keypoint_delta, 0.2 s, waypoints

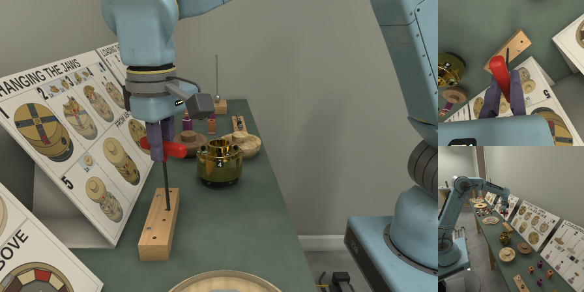R -88 183 403, 0 100 0, -52 0 -86, 15. Camera 350, 0 40 92, 100 1 0

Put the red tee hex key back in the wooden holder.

R489510477483500489513500509
